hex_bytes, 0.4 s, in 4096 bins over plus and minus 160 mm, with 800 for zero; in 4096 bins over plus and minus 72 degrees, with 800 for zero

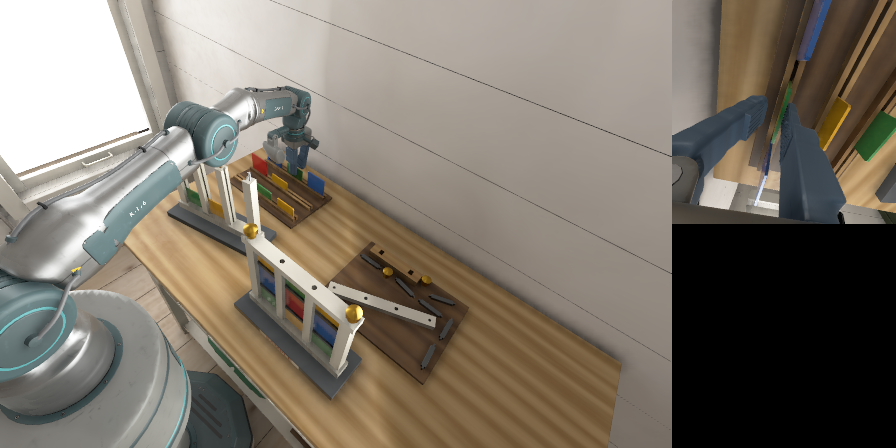R -69 705 894, 0 100 1, -64 1 -77, 22. Base. Camera 1500, 8 73 68, 99 -11 0

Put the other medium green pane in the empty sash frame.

8028027FB7FD802800EEE800800800
